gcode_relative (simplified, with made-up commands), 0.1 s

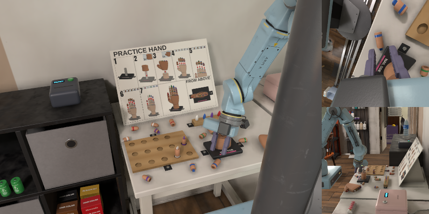R 358 4 54, -25 30 -92, 80 59 -3, 27. Base. Camera -216 359 608, 83 -23 -51, -28 -96 -3

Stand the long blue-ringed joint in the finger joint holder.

G91 G1 X-0.5 Y0.4 Z-2.2 A0.2 B0.4 C0.1 S27.1
